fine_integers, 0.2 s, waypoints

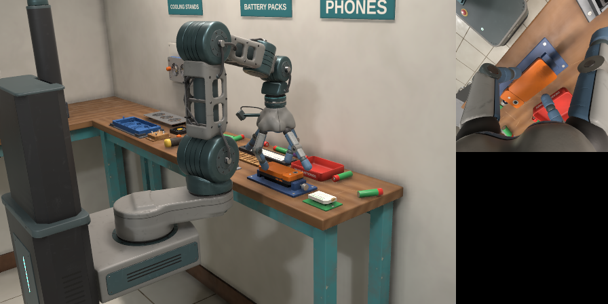R 488 10 865, -1 0 -100, 100 0 -1, 63, tips 0 -41 157, 124 0 138, 0 41 157, -124 0 138. Camera -434 -1061 1347, 55 78 -30, 81 -59 -5
48771,959,86510,-22143,-22204,57,6292,0,-4083,15716,12387,0,13828,0,4109,15712,-12388,0,13827

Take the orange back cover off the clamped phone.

48800,1005,85017,-22304,-22098,7,6329,0,-4105,15721,12405,0,13783,0,4154,15686,-12405,0,13783
